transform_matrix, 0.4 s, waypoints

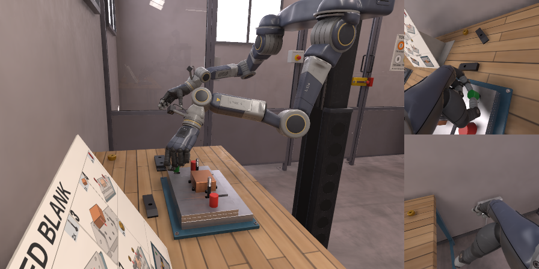R 520 -331 987, 35 51 -79, 82 -57 0, 96, tips 15 -12 123, 21 106 124, 4 106 125, -13 107 122, -28 104 102. L 571 202 880, 0 0 -100, -70 -71 0, 6, tips 18 -31 107, 19 -61 109, 6 -45 63, -10 -43 56, -22 -42 51. Base. Camera 692 967 1212, -24 -93 -27, -97 24 3
right matrix: 0.454 0.818 0.352 0.520 0.642 -0.575 0.508 -0.331 0.617 -0.005 -0.787 0.987; gripper: 0.096; thumb: 0.015 -0.012 0.123; index: 0.021 0.106 0.124; middle: 0.004 0.106 0.125; ring: -0.013 0.107 0.122; little: -0.028 0.104 0.102
left matrix: 0.711 -0.703 -0.003 0.571 -0.703 -0.711 -0.001 0.202 -0.001 0.002 -1.000 0.880; gripper: 0.006; thumb: 0.018 -0.031 0.107; index: 0.019 -0.061 0.109; middle: 0.006 -0.045 0.063; ring: -0.010 -0.043 0.056; little: -0.022 -0.042 0.051
base: 0.000 0.000 0.000

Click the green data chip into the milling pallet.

right matrix: 0.453 0.819 0.353 0.520 0.648 -0.574 0.500 -0.331 0.612 0.002 -0.791 0.987
left matrix: 0.712 -0.702 0.001 0.570 -0.702 -0.712 -0.001 0.202 0.001 0.001 -1.000 0.877; gripper: 0.000; thumb: 0.020 -0.049 0.097; index: 0.022 -0.041 0.096; middle: 0.006 -0.044 0.064; ring: -0.010 -0.042 0.057
base: 0.001 0.000 0.000
